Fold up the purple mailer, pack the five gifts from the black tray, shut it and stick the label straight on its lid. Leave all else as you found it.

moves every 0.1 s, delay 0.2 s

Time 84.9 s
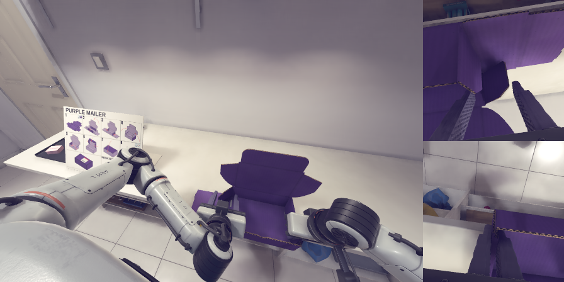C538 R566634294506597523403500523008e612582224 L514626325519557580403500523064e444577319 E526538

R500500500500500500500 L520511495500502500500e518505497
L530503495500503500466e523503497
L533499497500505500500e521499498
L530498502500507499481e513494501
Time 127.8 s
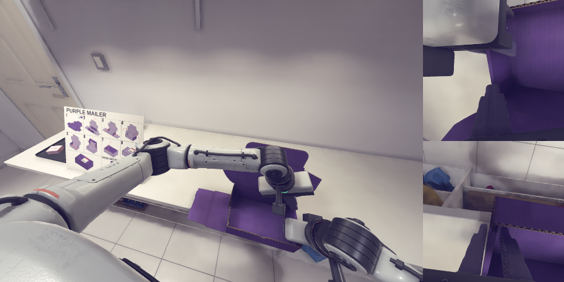C538 R567634300510591541403500524023e613584221 L571620312551586505416549522000e462570320 E526538

R504500507
hold
R502501501
R499501501500500501500
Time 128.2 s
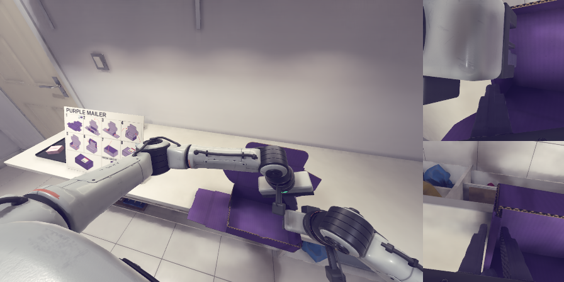C538 R568634304510591541403500524019e612584223 L571620312551586505416549522000e462570320 E526538

hold
hold
L497505501e503496501
L493494501500501503514e500490504
R500502501 L480485501503507504507
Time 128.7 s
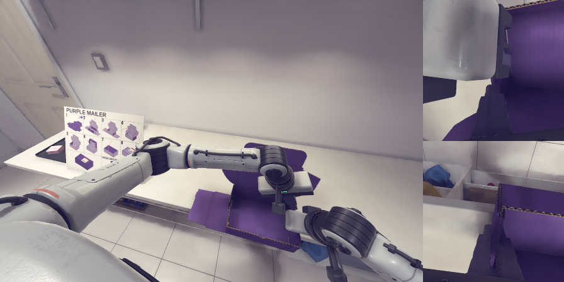C538 R568634304510591541403500525009e613584223 L570620312551586505415548522000e462569320 E526538

L466479501506515506510
L456487502509523509500
L453495503511529511517
L455500503512533513500
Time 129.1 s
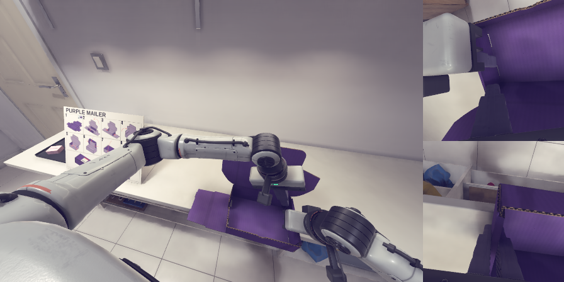C538 R568634304510591541403500525009e612584223 L559613313545589503417540539003e457564323 E526538

L459502504513536514508
L461503504513538515500
L462503505513537515507e493481504
L463505505514537515500e495482503
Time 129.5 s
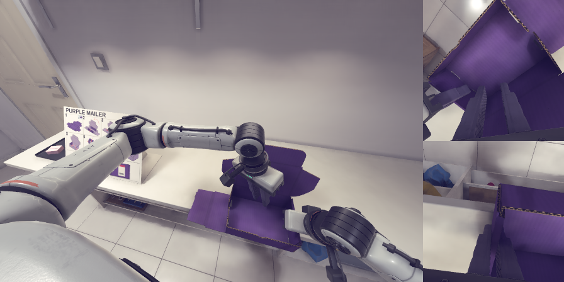C538 R568634304510591541403500525009e612584223 L540613314528596503444514581025e448557326 E526538

L465506505514537514505e493486502
L468509506513537514500
L472512506513534513500
L484508504508521508500
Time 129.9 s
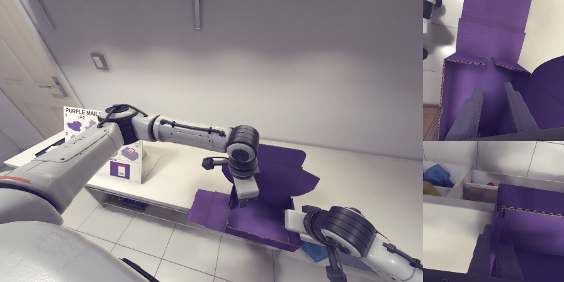C538 R568634304510591541403500525009e612584223 L524615316511599513498487599037e444549327 E526538

hold
L500500501500500501500
hold
L500501500
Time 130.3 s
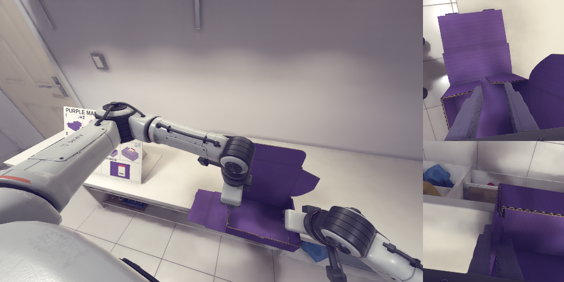C538 R568634304510591541403500525009e612584223 L518618318505598520525479595037e443548327 E526538

L499507500
L498513500
L498513500
R500502500500500500514 L499510500
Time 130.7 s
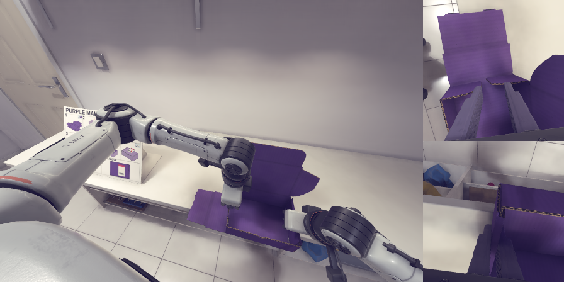C538 R568634304510591541403500525009e612584223 L517620318505598520524479595037e443548327 E526538

L499508499
L499506498
L499505498499500501503
hold
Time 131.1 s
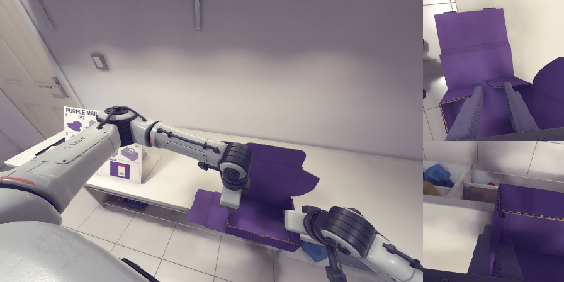C538 R568634304510591541403500524009e612584223 L517623318505598521524479595036e442550327 E526538

hold
L499505497500500500493
R499500500 L499507497
R498500500 L499509497499501501485
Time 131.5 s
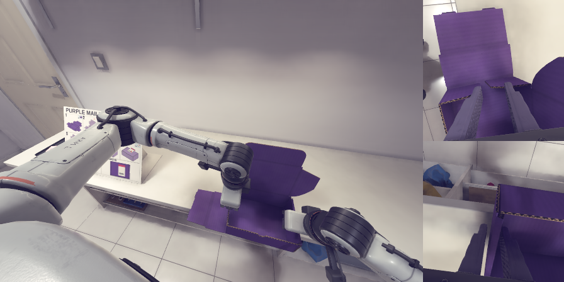C538 R568634304510591541403500525023e612584223 L517623318505598521524479595038e443550327 E526538

L498512497
L499510499499500500500
R500500501
hold
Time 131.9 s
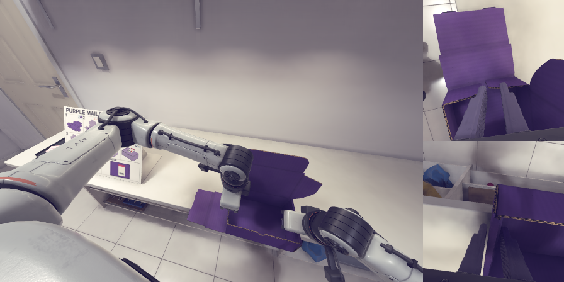C538 R567634304510591541403500525023e612584223 L517624318505598521525478594022e443551327 E526538

R501500501
R502500501
hold
L499509500
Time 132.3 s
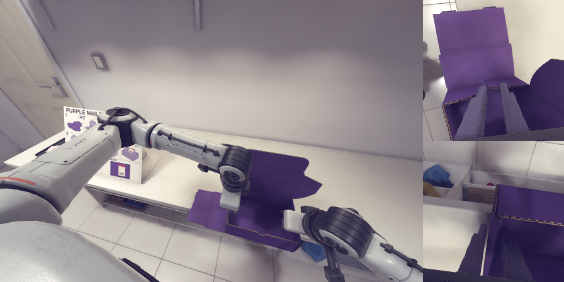C538 R567634304510591541403500525023e612584223 L517624318506598521525478594022e443551327 E526538

hold
hold
R502501500
R502500500500500500477
hold
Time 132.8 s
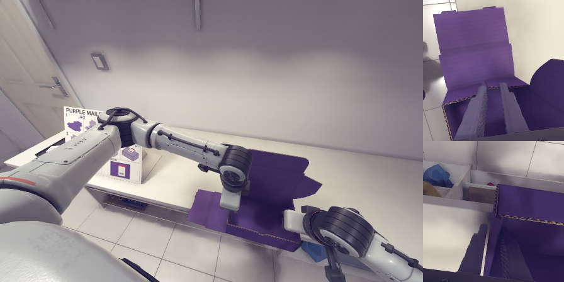C538 R568634305510591541403500525023e612584223 L517624318506598521525478594022e443551327 E526538

hold
hold
hold
hold
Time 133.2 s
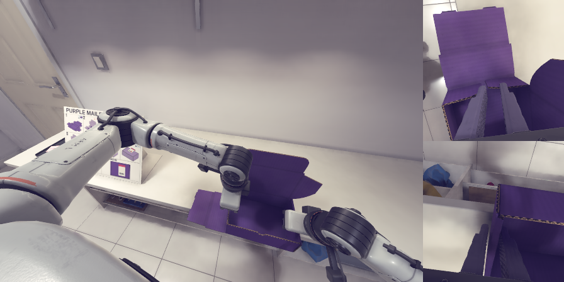C538 R568634304510591541403500525009e612584223 L517624318506598521524478594022e443551327 E526538

L499507499
L500496499
L502484498498498500488
L512477497496489496500
L522478495492479492477e510494500
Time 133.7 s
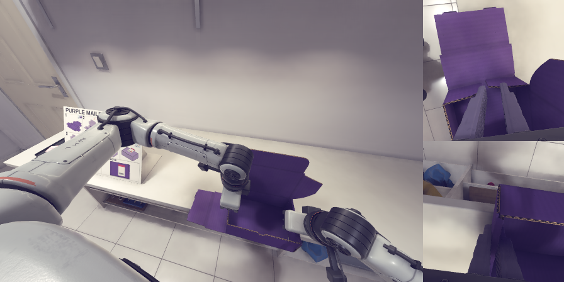C538 R568634304510591541403500524008e612584222 L517622318505598520524479595023e443550327 E526538

L528485494488470489500e507500500
L531491494486464487500
L535496495486462486500
L539498496486462485500
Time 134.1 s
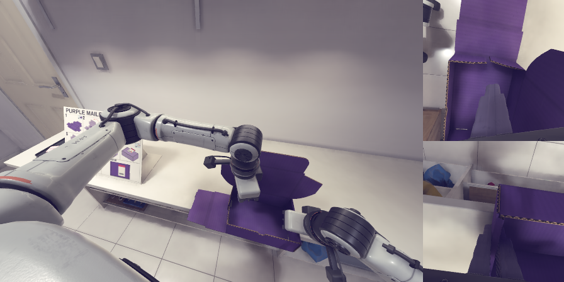C538 R568634304511591541403500525008e612584223 L527614316513599510486492599000e446548327 E526538

L541500495486462485500
L542500496486462486500
L545500497486463486500
L547502497487464486500e518517493
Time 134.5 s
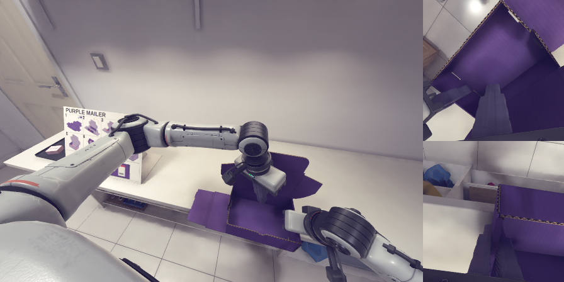C538 R568634304511591541403500525008e612584223 L545613313531595501434520573000e450556326 E526538

L546508498490470489500e524516491
L543512498493479492500e526515490
L527509499496489495500
hold
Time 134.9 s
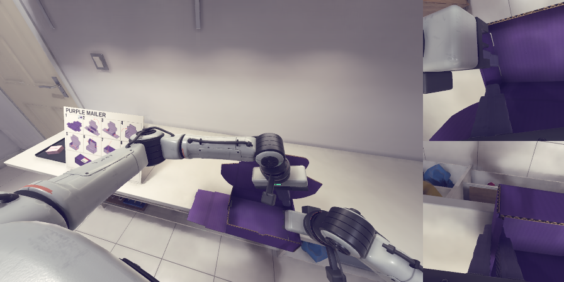C538 R568634304511591541403500525008e612584223 L565615312546589504414543528000e459564323 E526538

L500500500
L499500500501500499500
hold
hold
